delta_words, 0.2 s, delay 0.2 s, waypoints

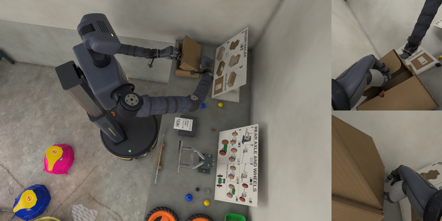R 251 1311 862, -9 85 51, 18 -49 85, 17, tips 14 25 124, 15 69 125, 6 44 75, -10 41 66, -22 40 59. L 91 1271 868, 87 48 -10, -48 87 5, 0, tips 14 -43 124, 22 -52 126, 4 -51 125, -13 -51 121, -27 -53 109. Base. Camera 1386, 0 94 35, 100 0 0

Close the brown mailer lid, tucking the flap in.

R away 1 tipaway 0 open 1t502500500i500499500m500499500r500500500l500500499 L left 31 up 10 away 3 tipaway 0t500497499i499502499m500500500r500500500l500500500 B500500500
